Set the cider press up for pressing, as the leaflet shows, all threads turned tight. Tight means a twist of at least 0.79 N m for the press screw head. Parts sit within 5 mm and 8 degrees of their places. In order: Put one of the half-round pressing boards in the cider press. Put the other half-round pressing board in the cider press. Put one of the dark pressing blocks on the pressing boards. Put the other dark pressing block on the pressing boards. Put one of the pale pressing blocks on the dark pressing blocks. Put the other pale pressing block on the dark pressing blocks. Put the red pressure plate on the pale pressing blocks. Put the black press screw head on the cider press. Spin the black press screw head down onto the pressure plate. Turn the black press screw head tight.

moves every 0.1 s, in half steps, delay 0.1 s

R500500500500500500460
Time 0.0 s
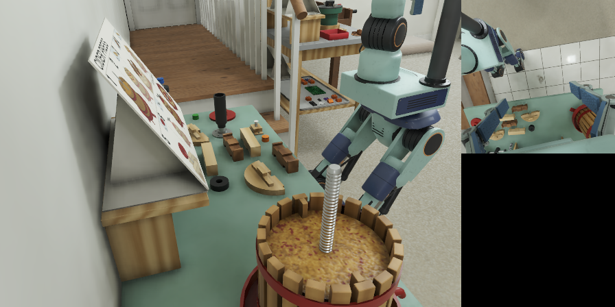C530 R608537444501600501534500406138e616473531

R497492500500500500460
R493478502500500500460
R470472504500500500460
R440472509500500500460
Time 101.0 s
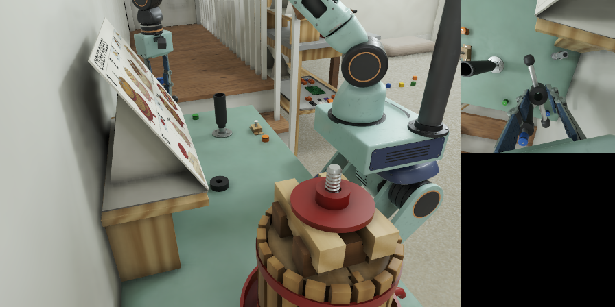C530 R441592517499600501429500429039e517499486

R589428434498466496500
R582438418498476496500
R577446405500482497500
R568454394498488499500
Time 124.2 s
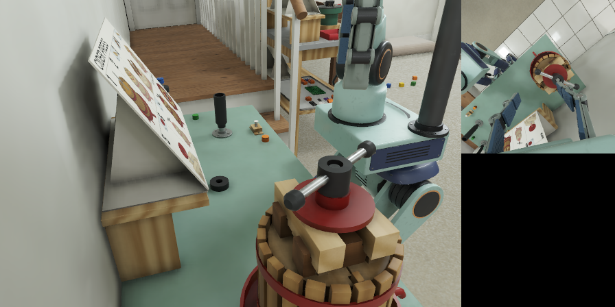C530 R532531356500600500480500402090e557481437

hold
hold
hold
hold
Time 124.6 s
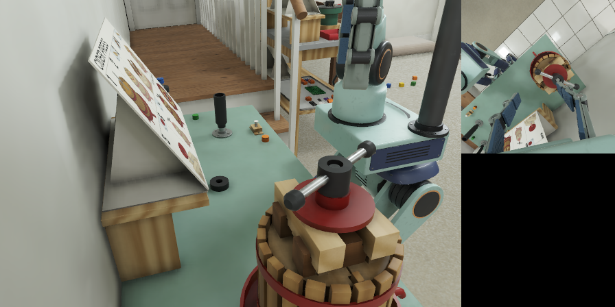C530 R532531356500600500480500402090e557481437

done
